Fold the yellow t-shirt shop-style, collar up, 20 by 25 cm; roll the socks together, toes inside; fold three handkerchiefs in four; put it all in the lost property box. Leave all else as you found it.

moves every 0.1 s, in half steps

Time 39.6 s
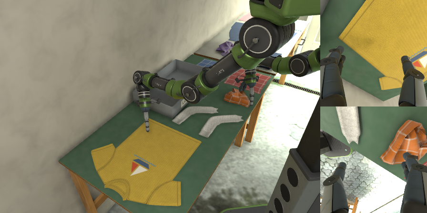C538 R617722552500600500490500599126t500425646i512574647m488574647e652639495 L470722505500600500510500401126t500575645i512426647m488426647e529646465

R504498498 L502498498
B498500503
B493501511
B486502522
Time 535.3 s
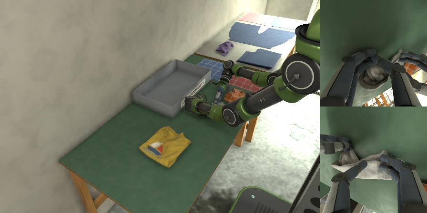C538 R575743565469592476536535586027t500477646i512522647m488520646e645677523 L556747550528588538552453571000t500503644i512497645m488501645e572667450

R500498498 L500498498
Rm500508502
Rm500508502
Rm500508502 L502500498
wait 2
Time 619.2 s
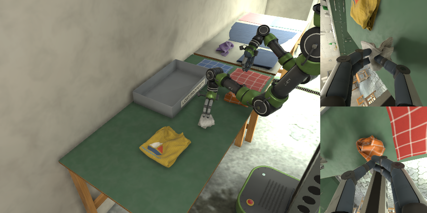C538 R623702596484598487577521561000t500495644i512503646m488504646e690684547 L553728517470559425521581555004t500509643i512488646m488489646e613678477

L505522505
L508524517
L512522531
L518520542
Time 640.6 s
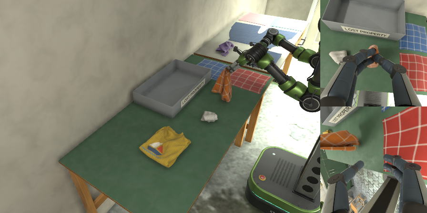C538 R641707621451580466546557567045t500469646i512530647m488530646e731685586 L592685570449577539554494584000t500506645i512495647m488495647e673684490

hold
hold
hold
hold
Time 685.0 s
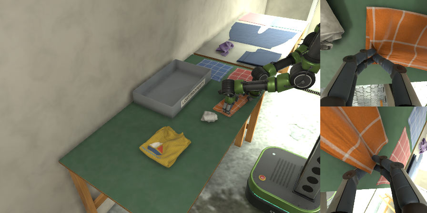C538 R629744583490574566488433573000t500496646i512504648m488504647e708654577 L591745545497600507568497573000t500506645i512496647m488496647e655656499

hold
R502498502t500513493i500490495m500492496 L500498498t500489494i500510495m500509495
Rt500500497i500501497m500503498 Lt500500498i500498498m500498498
R502496504t500485499i500514499m500515500 L497498494t500513500i500486500m500486500
R501494506t500482500i500515499m500517500 L497500494t500517500i500482499m500481500
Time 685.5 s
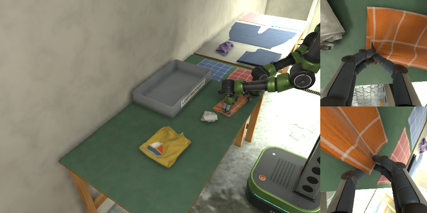C538 R629744583490574566488433573000t500495645i512505647m488505646e709654577 L591745545497600507568497573000t500507645i512495647m488495646e655656499

R501492506t500480501i500518501m500518501 L497500494t500517501i500483500m500482501
R501492506t500490500i500510500m500510500 L497500494t500509500i500490500m500490500
R501494506t500496500 L497498494t500503500
R501494508m500501500 L497498492i500499500
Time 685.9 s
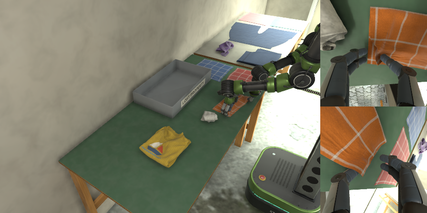C538 R629743584490574566488433573030t500476645i512523646m488523646e709654577 L590745543497600507568497574030t500524645i512477646m488477647e655656499

R501494508 L497498494
R501492508 L495498495
L495498495m500501500
R503494506 L497498494
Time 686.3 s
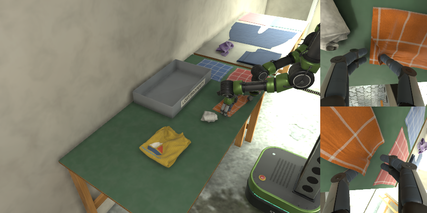C538 R628742585490574566489433573030t500476646i512523646m488523646e710654578 L589745542497600507568497573031t500524645i512477646m488476646e654656499

R502496504
L500498498
R507498493 L495498495
R510498487 L491498491
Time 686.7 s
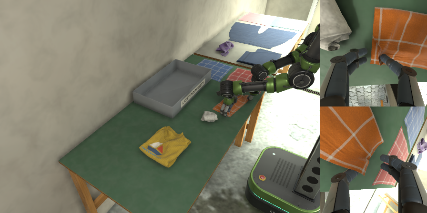C538 R628741585490574566488433573030t500476646i512523646m488523646e710654578 L588745542497600507568497573030t500524645i512477646m488477646e654656499

R518496480 L488500485
R519496477 L488498485
R523494475 L488496485
R525494475 L490492487
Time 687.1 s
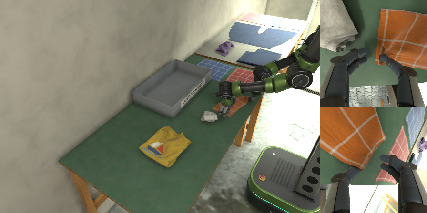C538 R631741582490574566488433573030t500476646i512523646m488523646e712655578 L586745540496600507568497573030t500524645i512477646m488477646e652656499

R527488476 L493482489
R527480478 L495470491
R524464481 L497456494
R520450485 L500446498
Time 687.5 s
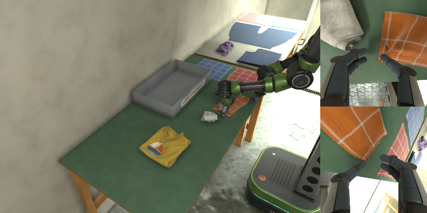C538 R635738578490574566488433573030t500476646i512523646m488523646e716656578 L584741538497600507568497574030t500524645i512477646m488477646e652656498

R515434490 L502436500
R511428493 L502432500
R508444497 L502448500
hold
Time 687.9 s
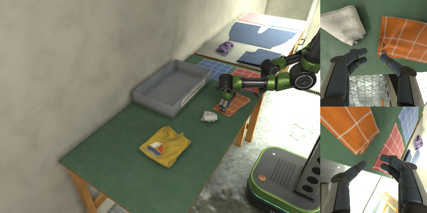C538 R637728576489574566488433574030t500476646i512523646m488523646e721656579 L584731538496600507568497573030t500524645i512477646m488477646e655656498

hold
R502496500
hold
hold
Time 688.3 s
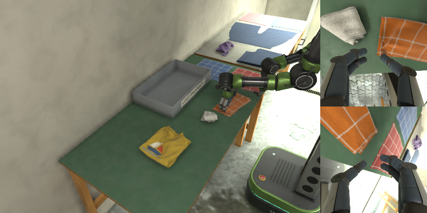C538 R637726576490574566488433573030t500476646i512523646m488523646e721656579 L584730538497600507568497574030t500524645i512477646m488477646e656656498

R493498505491508505500t500505500i500496500m500495500 L503500506t500501500i500499500m500499500
R483498508479516509500 L503504510498502498500
R473498512469522512500t500505500i500496500 L502506514
R471500512465524513500t500505500i500496500m500495500 L502508514
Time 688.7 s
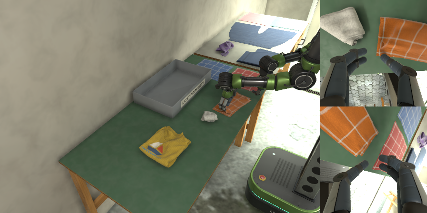C538 R634726577491579560496439579022t500480646i512520646m488519646e721656580 L584730539497600506568497573032t500525645i512476646m488477646e655656498

R471500510463524513500t500505500i500496500m500496500 L502508514
R471500510463524513500t500505500i500496500m500495500 L504506514498500500500
R473502510463522513500t500505500i500496500m500495500 L504506514
R475502509465522513500t500505500i500496500m500495500 L504506514498502498500
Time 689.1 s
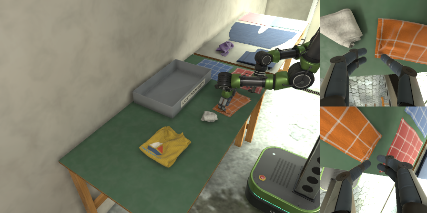C538 R629727578493590544511457590012t500486646i512515646m488514646e720656581 L584732541498600505568498573032t500525645i512476646m488476646e654656499

R475504507465522513500t500505500i500496500m500495500 L504508514
R475506507465524513500t500505500i500496500m500495500 L502508514
R475508507463524513500t500505500i500496500m500495500 L504508514498502500500
R477508507463524513500t500505500i500496500m500495500 L502506514
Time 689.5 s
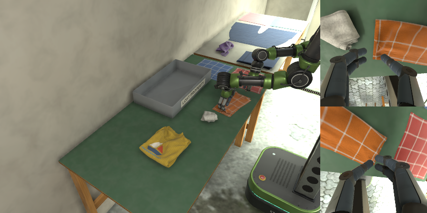C538 R625728579491596527525476594001t500492646i512511646m488509647e720656583 L585733543498600505569498572032t500525645i512476646m488476646e652656500

R478506505463524513500i500495500m500495500 L504506514498502500500
R478508505465524513500i500495500 L504506514
R480510505465522513500i500495500m500498500 L504508514498502498500
R480512503465522513500t500504498i500498499m500497499 L502508514
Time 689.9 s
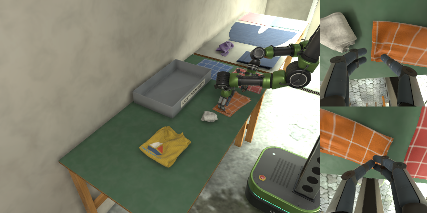C538 R621730580486599508539497592000t500494646i512506647m488505647e720656584 L585735546499600504570498572032t500525645i512476646m488476646e651656501

R482512502463522513500t500506497i500497498m500495498 L502508514
R482512500463524513500t500508496i500496498m500493497 L502508514
R482516502465522511500t500505498i500497499m500495498 L504506514498502500500
R482518500469520510500t500502499i500499500m500498499 L504506514
